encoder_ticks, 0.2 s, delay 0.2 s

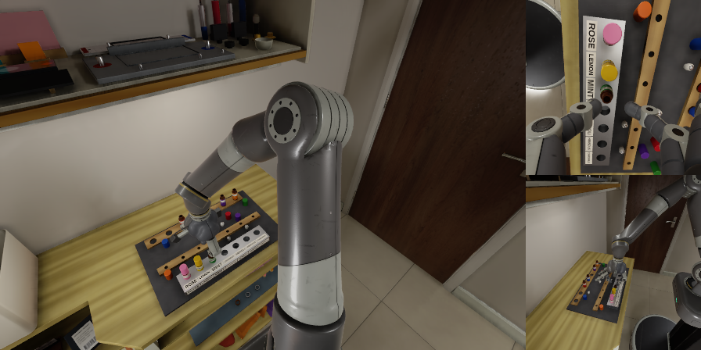R joints 42 29 49 124 -47 44 14, 511 4 124, 7 1 -100, 99 11 7, 31, tips 0 -29 176, 30 118 163, 0 26 178, -30 117 164. Torso joints 763. Base. Camera 9 109 842, 64 -42 -64, -56 -83 0
2527,2380,2603,3457,1509,2544,2202,31,0,-29,176,30,118,163,0,26,178,-30,117,164,763,0,0,2048

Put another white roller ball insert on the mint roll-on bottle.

2418,2528,2577,3267,1424,2642,1991,32,0,-28,176,30,124,158,0,26,178,-30,124,158,763,0,0,2048
